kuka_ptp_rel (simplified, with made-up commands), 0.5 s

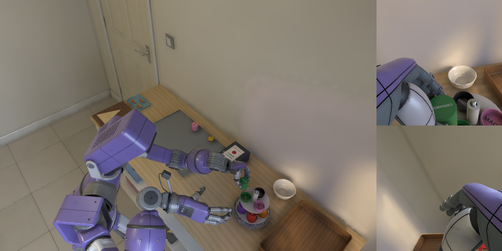R joints 109 52 -47 136 -126 97 -48, 469 -122 516, 60 63 -49, 74 -67 4, 96, tips 15 -12 123, 21 106 124, 4 106 125, -13 107 122. L joints 64 16 -27 101 1 -104 83, 609 165 225, 34 -24 -91, -57 -82 0, 36, tips 15 -16 124, 23 -67 125, 6 -67 126, -10 -42 57. Torso joints 477. Base. Camera 444 -614 1324, -8 72 -69, 100 9 -2

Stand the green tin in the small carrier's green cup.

R: PTP_REL {A1 -0.05, A2 0.07, A3 0.02, A4 -0.03, A5 0.00, A6 -0.09, A7 -0.05}
L: PTP_REL {A1 0.29, A2 -0.76, A3 -0.54, A4 -1.68, A5 -0.66, A6 0.96, A7 0.32}
L: GRIP(21.0)
